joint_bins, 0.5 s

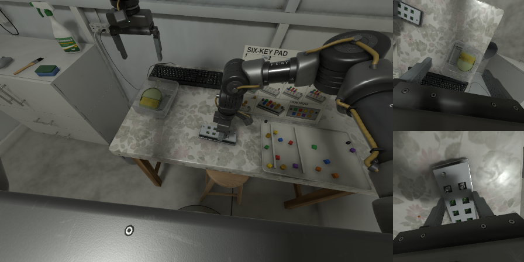R joints 93 7 -112 94 -68 2 96, 502 -69 40, 0 0 -100, -99 17 0, 57. L joints 129 18 -127 80 -75 40 145, 587 235 325, 0 0 -100, 0 100 0, 110. Torso joints 667. Base. Camera 121 7 600, 56 5 -83, 10 -100 0

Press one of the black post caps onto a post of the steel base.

128 128 128 127 128 129 127 168 128 128 128 128 128 128 128 255 128 128 128 128
